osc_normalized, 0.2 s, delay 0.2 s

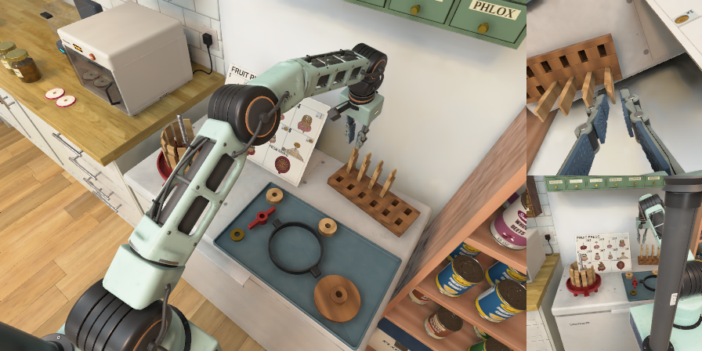R 748 -134 177, 22 -7 -97, 29 96 0, 21. Base. Camera 27 -236 815, 55 32 -77, 51 -86 1

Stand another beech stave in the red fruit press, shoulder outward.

[0.002, -0.002, -0.005, 0.000, 0.000, 0.000, 0.70, 0.000, 0.000, 0.000]
